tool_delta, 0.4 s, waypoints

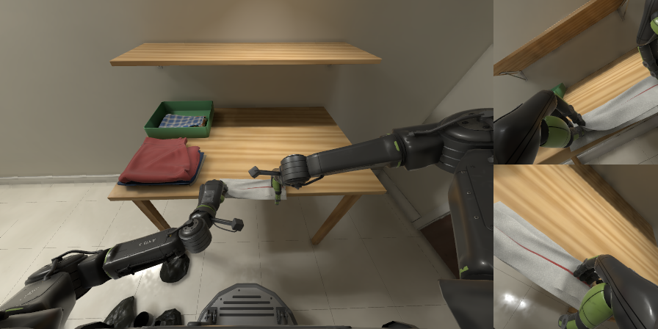R 108 512 351, 0 99 -15, 2 15 99, 68, tips 15 5 125, 21 88 126, 4 88 125, -13 88 121, -28 91 109. L -86 510 354, 14 81 57, 3 57 -82, 0, tips 16 -43 125, 24 -53 126, 3 -45 125, -13 -47 122, -28 -49 110. Base. Head 0 46. Camera 534, 0 72 70, 100 0 0

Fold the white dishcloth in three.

R499500502501500501501t500500500i500500500m499501501r500500500l500500500 L499489509493500499500t503470485i496518492m502506496r500499500l501500500 B500500500
